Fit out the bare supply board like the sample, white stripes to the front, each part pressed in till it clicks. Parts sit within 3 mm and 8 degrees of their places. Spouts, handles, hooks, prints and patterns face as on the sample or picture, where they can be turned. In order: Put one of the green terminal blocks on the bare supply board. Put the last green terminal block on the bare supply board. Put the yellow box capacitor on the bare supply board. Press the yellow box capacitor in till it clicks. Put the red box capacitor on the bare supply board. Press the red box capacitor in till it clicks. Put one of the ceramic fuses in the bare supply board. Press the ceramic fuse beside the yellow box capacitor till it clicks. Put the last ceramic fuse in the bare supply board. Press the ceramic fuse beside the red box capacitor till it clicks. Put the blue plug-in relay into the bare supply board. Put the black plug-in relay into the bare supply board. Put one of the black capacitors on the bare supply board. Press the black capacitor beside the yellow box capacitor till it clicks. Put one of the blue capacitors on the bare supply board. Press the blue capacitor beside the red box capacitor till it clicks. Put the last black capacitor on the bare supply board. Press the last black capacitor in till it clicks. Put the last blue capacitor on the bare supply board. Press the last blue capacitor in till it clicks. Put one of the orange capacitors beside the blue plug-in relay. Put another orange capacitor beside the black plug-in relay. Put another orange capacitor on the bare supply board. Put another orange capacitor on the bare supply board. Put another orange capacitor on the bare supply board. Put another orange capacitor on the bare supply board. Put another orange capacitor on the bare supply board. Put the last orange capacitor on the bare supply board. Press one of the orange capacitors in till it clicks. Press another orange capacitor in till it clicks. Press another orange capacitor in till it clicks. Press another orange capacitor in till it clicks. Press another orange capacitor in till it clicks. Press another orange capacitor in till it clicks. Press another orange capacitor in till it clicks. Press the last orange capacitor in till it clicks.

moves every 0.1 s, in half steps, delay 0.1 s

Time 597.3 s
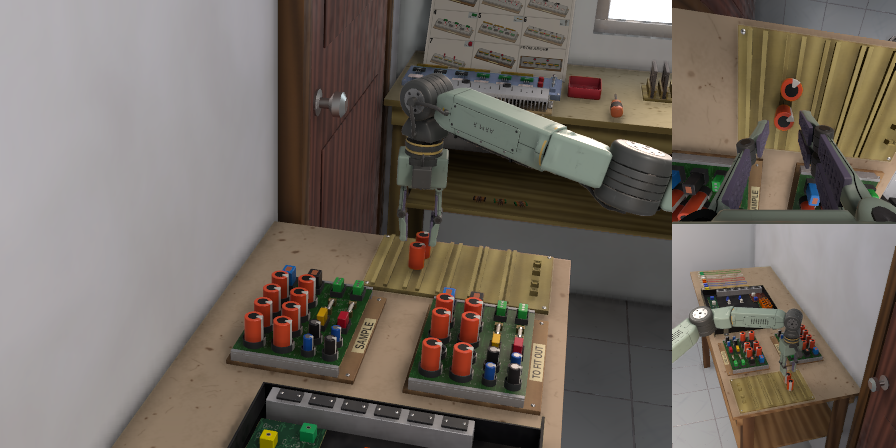C526 R540683620500600500599500488038e612634567

hold
hold
R500508500
R502516501
R502526501
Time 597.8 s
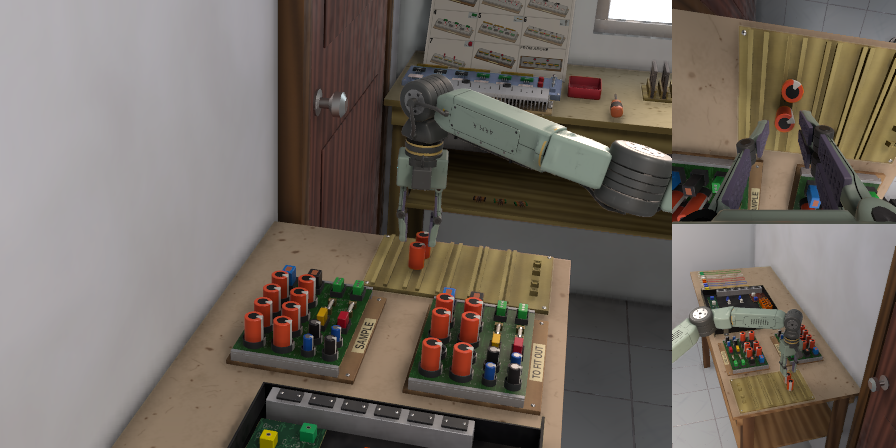C526 R540684621500600500599500488038e612634567

R501532498
R501528498
R500520500
R499510502
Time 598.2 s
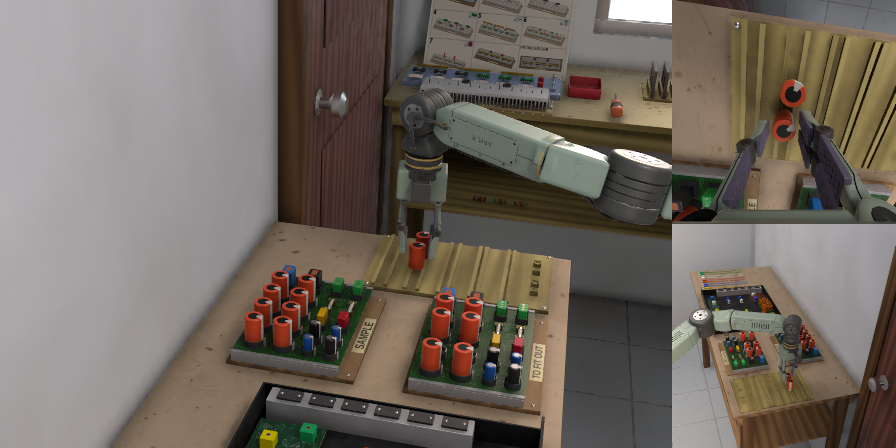C526 R540690620500600500599500488038e611637566

hold
R500500500
hold
R500500500500502500462
hold
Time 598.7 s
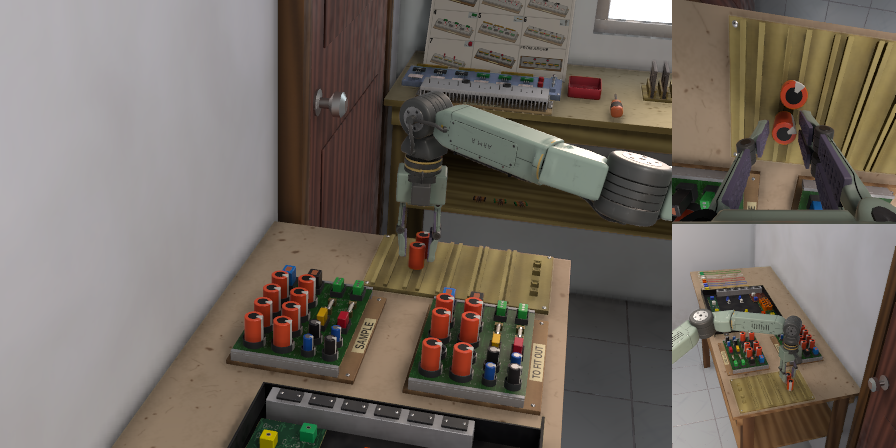C526 R540691620500600500599500488037e611637566

hold
hold
hold
hold
